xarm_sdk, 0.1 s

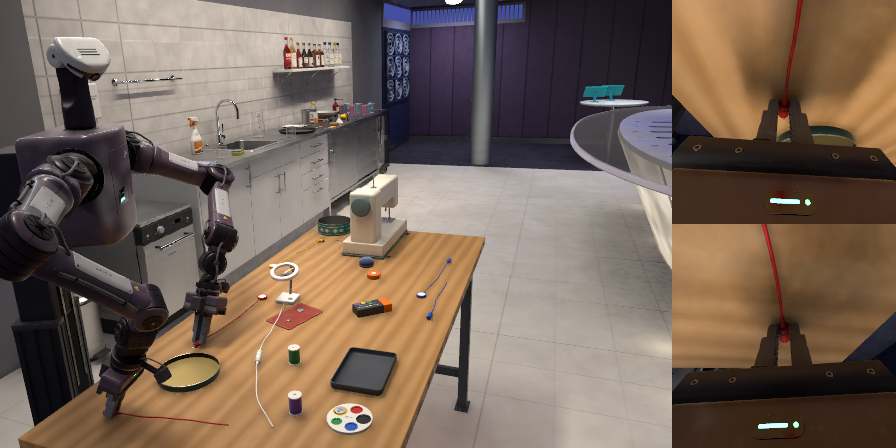R 134 -326 818, -39 10 -92, -27 -96 1, 13. L 282 -36 818, -22 -36 -91, 86 -51 0, 13. Base. Camera 541 -1390 1531, 9 95 -29, 99 -10 -3
right.set_servo_cartesian([134.4, -325.5, 818.0, 179.6, 23.7, -15.9])
right.set_gripper_position(99)
left.set_servo_cartesian([282.4, -36.2, 817.8, 179.9, 25.0, 59.0])
left.set_gripper_position(99)
base.move(0.0, 0.0, 0.0)

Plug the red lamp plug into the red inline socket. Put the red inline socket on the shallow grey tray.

right.set_servo_cartesian([134.3, -325.4, 817.3, 179.7, 23.7, -15.9])
right.set_gripper_position(0)
left.set_servo_cartesian([281.9, -36.5, 816.7, 180.0, 25.0, 59.0])
left.set_gripper_position(0)
base.move(0.1, -0.2, 0.0)
